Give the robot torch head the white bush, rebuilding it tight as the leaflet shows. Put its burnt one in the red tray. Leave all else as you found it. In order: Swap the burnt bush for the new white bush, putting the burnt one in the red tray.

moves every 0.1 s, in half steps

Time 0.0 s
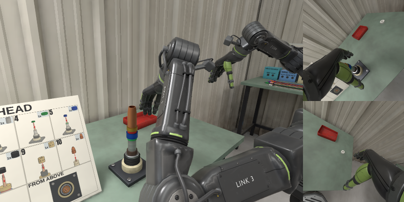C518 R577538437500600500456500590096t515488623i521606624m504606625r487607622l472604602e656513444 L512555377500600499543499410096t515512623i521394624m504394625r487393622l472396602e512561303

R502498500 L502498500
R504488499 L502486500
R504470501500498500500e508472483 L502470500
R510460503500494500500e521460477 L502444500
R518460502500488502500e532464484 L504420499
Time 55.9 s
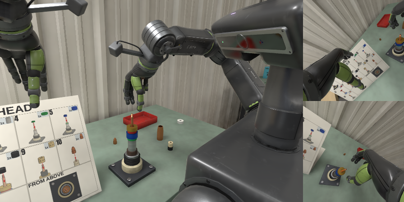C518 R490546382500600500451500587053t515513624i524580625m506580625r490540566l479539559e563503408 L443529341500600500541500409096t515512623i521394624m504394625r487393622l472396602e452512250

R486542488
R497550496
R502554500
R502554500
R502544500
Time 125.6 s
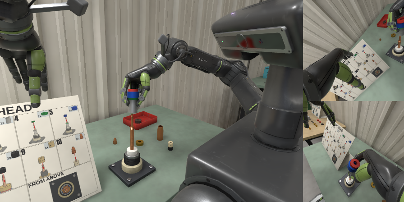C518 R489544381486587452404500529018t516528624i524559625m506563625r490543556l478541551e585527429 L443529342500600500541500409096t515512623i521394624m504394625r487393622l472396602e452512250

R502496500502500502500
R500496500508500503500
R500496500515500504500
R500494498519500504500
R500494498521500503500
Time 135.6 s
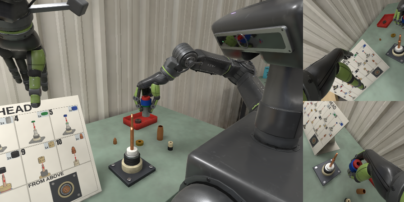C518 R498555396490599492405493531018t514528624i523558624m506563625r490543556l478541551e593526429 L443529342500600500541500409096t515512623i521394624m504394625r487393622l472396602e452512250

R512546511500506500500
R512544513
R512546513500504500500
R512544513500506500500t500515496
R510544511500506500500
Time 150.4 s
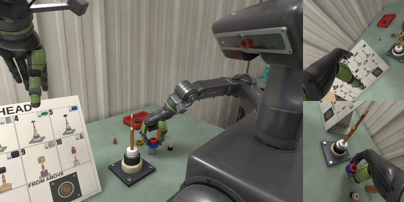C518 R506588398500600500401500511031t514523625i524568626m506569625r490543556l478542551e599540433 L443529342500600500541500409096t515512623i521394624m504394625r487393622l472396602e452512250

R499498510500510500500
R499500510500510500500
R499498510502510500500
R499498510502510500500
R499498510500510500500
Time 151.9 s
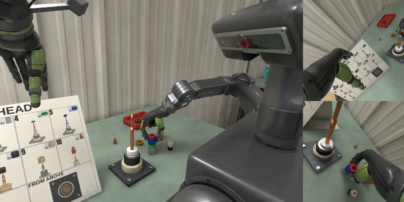C518 R505588406500600500407500538031t514523625i524568626m506569625r490543556l478542551e597539433 L443529342500600500541500409096t515512623i521394624m504394625r487393622l472396602e452512250

hold
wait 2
R502500498
R502504498
R502506498
R502504500
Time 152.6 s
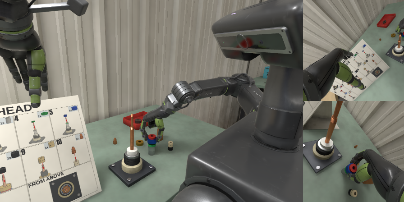C518 R505589406500600500407500538031t514523625i524568626m506569625r490543556l478542551e596540433 L443529342500600500541500409096t515512623i521394624m504394625r487393622l472396602e452512250

R502504500
R502504500
R502504500t503508498
R500504500
R500504500
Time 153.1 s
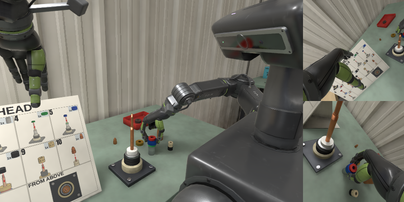C518 R505590406500600500407500538031t516523624i524568626m506569625r490543556l478542551e596541433 L443529342500600500541500409096t515512623i521394624m504394625r487393622l472396602e452512250

R502504500
R502498500
Rt500508499i499494498m500498499
hold
hold
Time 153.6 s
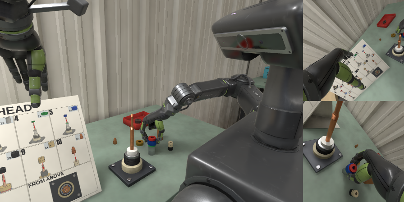C518 R505590406500600500407500538031t516523624i524568625m506569625r490543556l478542551e596541433 L443529342500600500541500409096t515512623i521394624m504394625r487393622l472396602e452512250

hold
hold
Rt501505499i500496499m500499499
R502496500t500501500i500499500m500499500
Rt500498500i500502500m500502500
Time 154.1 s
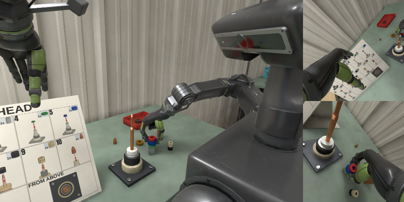C518 R505590406500600500407500538031t515522625i524568625m506569625r490543556l478542551e596541433 L443529342500600500541500409096t515512623i521394624m504394625r487393622l472396602e452512250

Rt500496500i500504500m500504500
Rt500492500i500509500m500509500r500499501l500499501
Rt500491500i500511500m500511500r500500503l500498504
R500502500496502503500r500498506l500499503
R502506502491502505500t500497500r500499503l501498504
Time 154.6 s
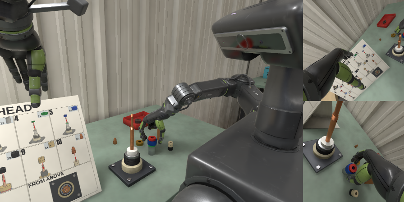C518 R505590406499600499408500538052t515513625i524580625m506580625r490542559l478540554e597541433 L443529342500600500541500409096t515512623i521394624m504394625r487393622l472396602e452512250

R503508504485502506500r500497504l501498503
R504510503481502509500r500498503l501499503
R504514503479502509500r500499504
R504514503479502511500r500500502l500500502
R503514504479502511500r500501502
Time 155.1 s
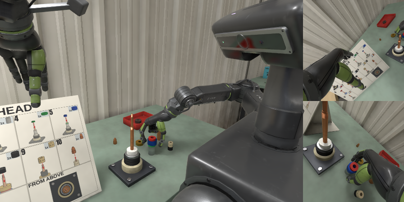C518 R505593406493598484408500539054t515512625i524581625m506581625r490540565l479539558e604547433 L443529342500600500541500409096t515512623i521394624m504394625r487393622l472396602e452512250

R503514504479502509500l500500501
R503514504479502509500
R504514503479502511500
R504514503479504511500
R503512504479504509500
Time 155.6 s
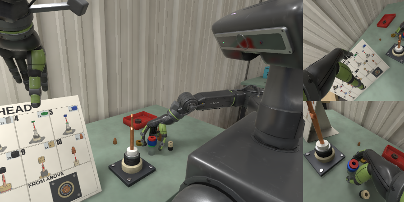C518 R505597406482592464409499542054t515512625i524581625m506581625r490540566l479539559e611553432 L443529342500600500541500409096t515512623i521394624m504394625r487393622l472396602e452512250

R502510502483502506500
R502508502487502506500
hold
hold
hold
hold
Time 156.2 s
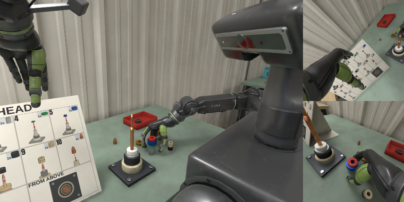C518 R505599407478587455410500543054t515512625i524581625m506581625r490540566l479539559e614555431 L443529342500600500541500409096t515512623i521394624m504394625r487393622l472396602e452512250

hold
R500500498
hold
R500500498
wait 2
Rt500505499i500495500m500496500
R500498500
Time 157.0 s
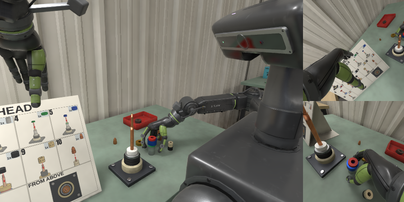C518 R505599406478587455410500543053t515513625i524580625m506581625r490540566l479539559e613555431 L443529342500600500541500409096t515512623i521394624m504394625r487393622l472396602e452512250

Rt500505500i500495500m500496500
Rt500504500i500495500m500496500
Rt500504500i500495500m500496500
Rt500504500i500496500m500496500
Rt500504500i500496500m500496500
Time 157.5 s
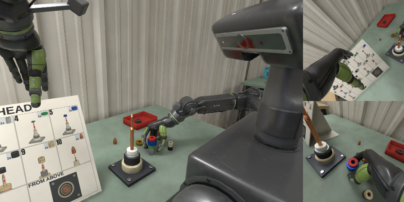C518 R505599406478587455410500543037t515520624i524571625m506573625r490540566l479539559e613555431 L443529342500600500541500409096t515512623i521394624m504394625r487393622l472396602e452512250

Ri500496500m500496500
Rt500503500i500496500m500496500
Rt500504500i500496500m500496500
Ri500496500m500496500
Rt500504500i500496500m500496500
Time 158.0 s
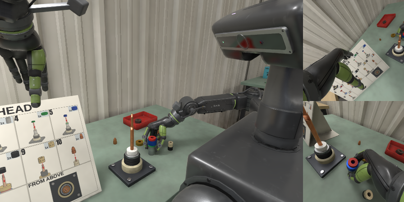C518 R505599406478587455410500543027t515525624i524566625m506568625r490540566l479539559e613555431 L443529342500600500541500409096t515512623i521394624m504394625r487393622l472396602e452512250

Rt500504500i500496500m500496500
Rt500504500i500495500m500496500
Rt500499500i500501500m500499500
R500500500t500505499i499497499m500498499r500500499
Rt501512497i499495498m500496498r500500497l501501498
Rt501518495i499492497m500493497
Rr500500497l501501497
